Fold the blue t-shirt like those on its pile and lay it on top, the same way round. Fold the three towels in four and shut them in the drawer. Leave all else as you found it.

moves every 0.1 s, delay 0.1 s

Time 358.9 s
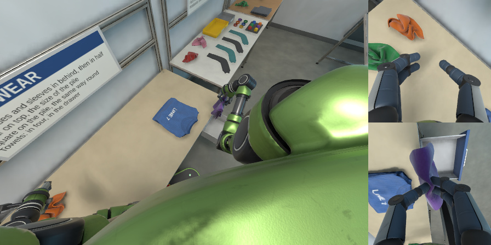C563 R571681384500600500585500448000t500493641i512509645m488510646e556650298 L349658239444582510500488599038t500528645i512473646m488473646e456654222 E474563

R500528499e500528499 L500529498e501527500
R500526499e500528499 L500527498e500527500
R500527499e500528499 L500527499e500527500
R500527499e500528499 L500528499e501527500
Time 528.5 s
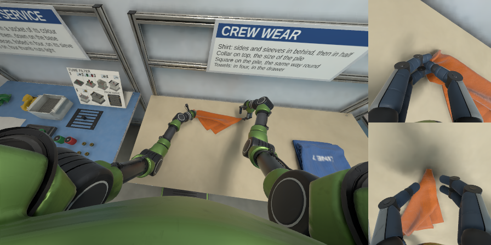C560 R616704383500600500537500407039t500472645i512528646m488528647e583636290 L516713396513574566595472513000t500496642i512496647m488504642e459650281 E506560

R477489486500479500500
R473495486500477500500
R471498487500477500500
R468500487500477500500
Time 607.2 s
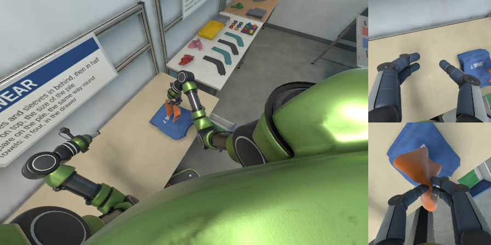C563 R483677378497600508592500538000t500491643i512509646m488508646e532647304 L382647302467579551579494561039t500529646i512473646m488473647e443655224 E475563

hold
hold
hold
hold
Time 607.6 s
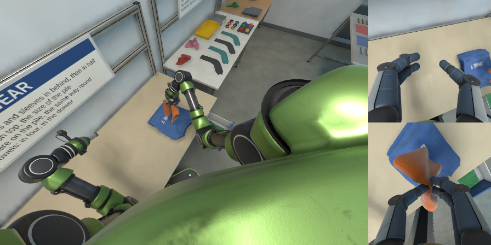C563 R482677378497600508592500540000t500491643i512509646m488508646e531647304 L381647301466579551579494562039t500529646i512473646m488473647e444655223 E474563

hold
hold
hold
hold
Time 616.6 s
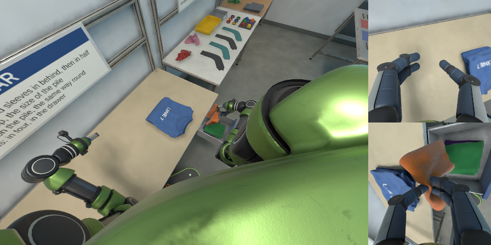C563 R568701376461590521578544456001t500491643i512509646m488508646e556652285 L381648301466579551579494562039t500529646i512473646m488473647e444654222 E474563

R500526499e500528500 L500526499e499527501
R500527499e500527500 L500527499e500527500
R500526499e500527500 L500527499e499527500
R500522499e500527500 L500523499e497527502
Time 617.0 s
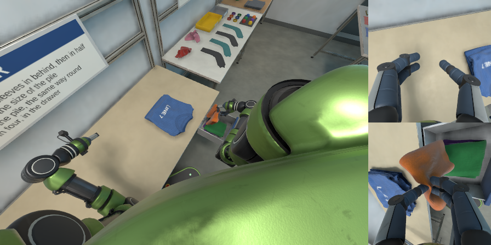C563 R568702376461590521578544456001t500491643i512509646m488508646e556652285 L381648301466579551579494562039t500529646i512473646m488473647e444654222 E474563

R500515499e500523499 L500516499e495523503
hold
hold
hold
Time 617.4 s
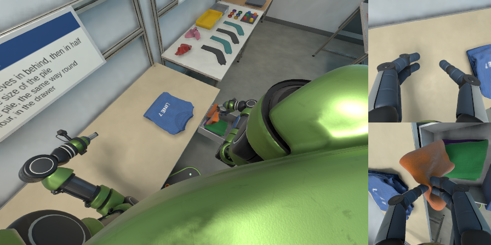C563 R568700376461590521578544456001t500491643i512509646m488508646e556653285 L381646301466579551579494562039t500529646i512473646m488473647e443655223 E474563

L500500498
hold
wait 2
R499499499500501500500
R499500500500502501500
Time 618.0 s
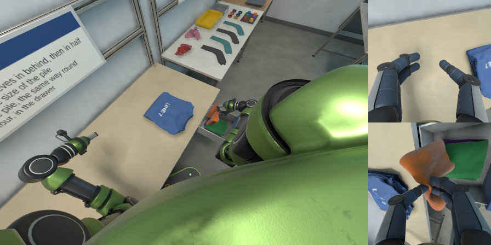C563 R568700376461590521578544456001t500491643i512509646m488508646e556653285 L381647301466579551579494562039t500529646i512473646m488473647e443655223 E474563

R498501501499503501500
R497502501499504502500
R495505502498506502500
R495508502498507502500
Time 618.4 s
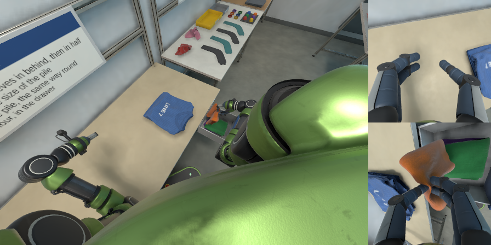C563 R567700377461590521576544453001t500491643i512509646m488508646e555653285 L381647301466579551579494562039t500529646i512473646m488473647e443655223 E474563

R495512502498508502500
R496514502498508503500
R497516501498507503500
R498518500498506502500
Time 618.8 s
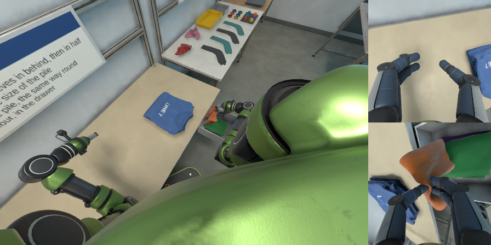C563 R566704378461589522571545446001t500491643i512509646m488508646e554654283 L381647301466579551579494562039t500529646i512473646m488473647e443655223 E474563

R500519499
R502519498
R505517496
R508516495501500500500
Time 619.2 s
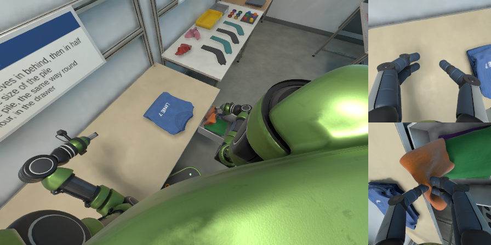C563 R566711378460589522568545442001t500491643i512509646m488508646e554654283 L381647301466579551579494562039t500529646i512473646m488473647e443655223 E474563

R511515493501499499500
R512515492
R512514492500498499500
R512514492
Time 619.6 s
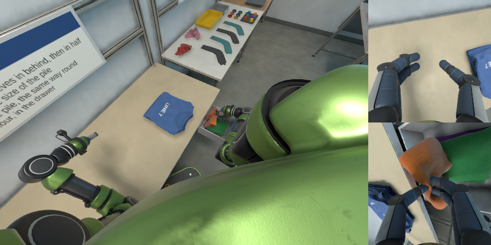C563 R569716376461589523569545443001t500491643i512509646m488508646e555653284 L381647301466579551579494562039t500529646i512473646m488473647e443655223 E474563

R512514492500498499500
R512513493
R511510494500499499500
R509508494500499499500
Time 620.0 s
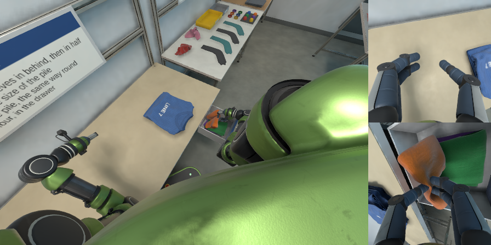C563 R573721374461589522571544445001t500491643i512509646m488508646e557653286 L381647301466579551579494562039t500529646i512473646m488473647e443655223 E474563

R506506495
R505505496
hold
hold
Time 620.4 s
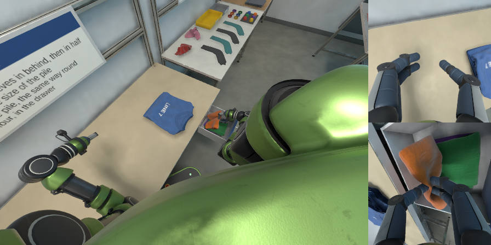C563 R575723372462590522572544446001t500491643i512509646m488508646e559652287 L381647301466579551579494562039t500529646i512473646m488473647e443655223 E474563

hold
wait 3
R501500499500500499500
R502501498
R504504497500500498500
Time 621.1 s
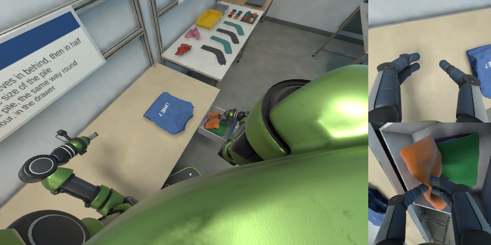C563 R576723372462590521572543446001t500491643i512509646m488508646e559652287 L381647301466579551579494562039t500529646i512473646m488473647e443655223 E474563

R505506496499499498500
R507508495499499497500
R509509494498499497500
R510511493498499496500
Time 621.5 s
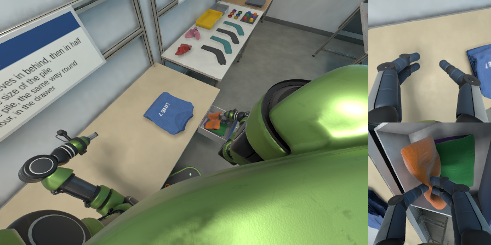C563 R577725371464591520573541446000t500491643i512509646m488508646e560652287 L381647301466579551579494562039t500529646i512473646m488473647e443655223 E474563

R511512493498499495500
R511513493498498494500
R511514492497498493500
R511513493497498493500
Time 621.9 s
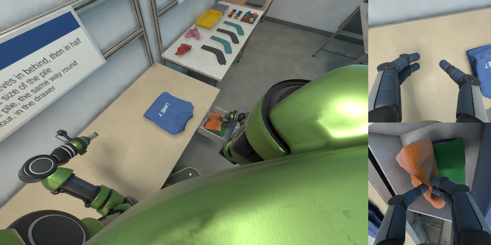C563 R581730369468593518576536446000t500491643i512509646m488508646e561652288 L381647301466579551579494562039t500529646i512473646m488473647e443655223 E474563

R510512493497498493500
R510512494496498492500
R509512494496498492500
R508512495496498492500
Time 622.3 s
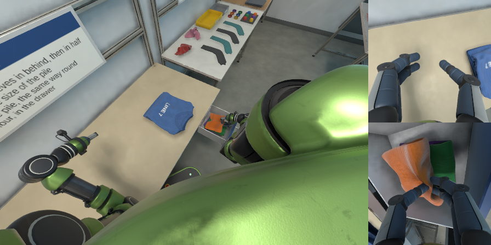C563 R584734367476596514580528447000t500491643i512509646m488508646e562651289 L381647301466579551579494562039t500529646i512473646m488473647e443655223 E474563

R506512495497498492500
R505511496497498493500
R504509497498499494500
R503507497498499496500
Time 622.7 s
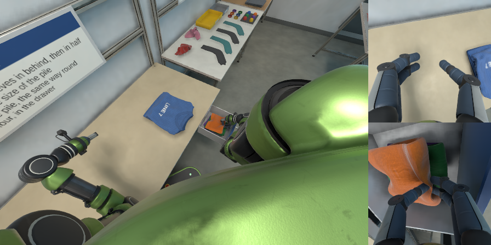C563 R587739366484598509583518448000t500491643i512509646m488508646e562651290 L381647301466579551579494562039t500529646i512473646m488473647e443655223 E474563

R502505498
R501503498499500498500
hold
hold
